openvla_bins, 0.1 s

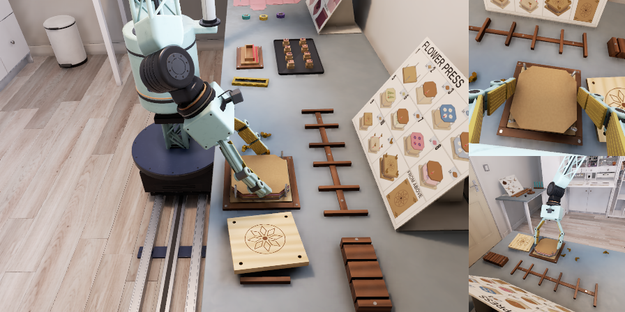R 68 32 912, 60 61 52, -1 66 -75, 140. Base. Camera 674, -4 -75 -65

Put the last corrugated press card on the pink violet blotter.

128 128 128 128 128 128 220 128 128 128
